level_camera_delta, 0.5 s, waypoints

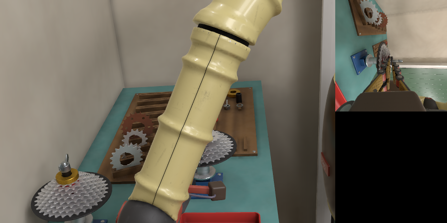R -5 448 770, 26 13 95, 3 -99 13, 5. Base. Camera 577, -5 43 90, 99 12 0

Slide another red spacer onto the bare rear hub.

R494430494487518519502 B500500500
